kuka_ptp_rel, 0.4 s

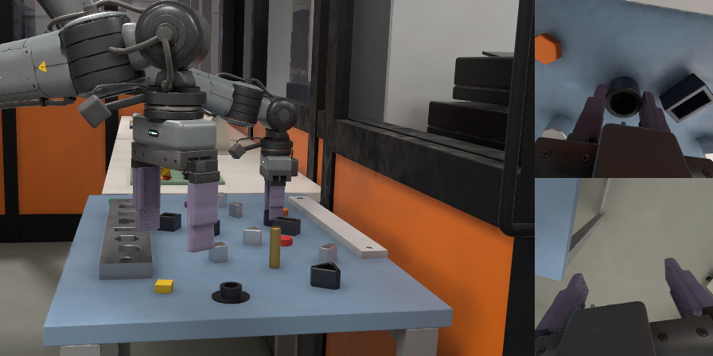R joints -7 -11 32 117 -19 -106 -46, 330 -376 152, 0 0 -100, 51 -86 0, 94. L joints 29 -2 1 48 10 -77 -10, 576 240 29, 0 0 -100, 0 -100 0, 41. Torso joints 587. Base. Camera 290 -1086 333, 20 97 -17, 98 -19 3

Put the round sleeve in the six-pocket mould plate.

L: PTP_REL {A1 -0.75, A2 0.05, A3 -0.39, A4 2.30, A5 0.29, A6 -1.58, A7 -0.06}
L: GRIP(30.0)
